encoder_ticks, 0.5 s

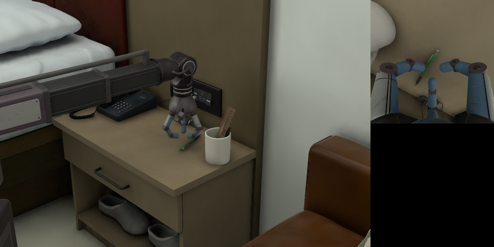R joints 51 164 154 0 -90 -112, 525 -591 543, 0 0 -100, 49 87 0, 33, tips 0 -24 133, 21 12 132, -21 12 132. Torso joints 309. Camera -1244 -699 1431, 90 5 -43, 5 -100 -1
2631,164,154,2049,1025,778,33,0,-24,133,21,12,132,-21,12,132,309

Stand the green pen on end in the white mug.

2631,164,154,2049,1026,779,33,0,-24,133,22,12,132,-21,12,133,278
